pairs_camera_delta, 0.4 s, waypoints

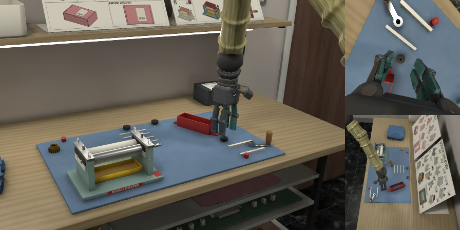R 173 39 1273, -3 93 36, -64 26 -72, 54. Base. Camera 562, 3 -93 -37

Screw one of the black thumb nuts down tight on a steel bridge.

position x=+3 y=+8 z=+8 rotation rx=+0.3 ry=-0.1 rz=-0.6 | base forward=+0 left=+0 turn_left=+0.0
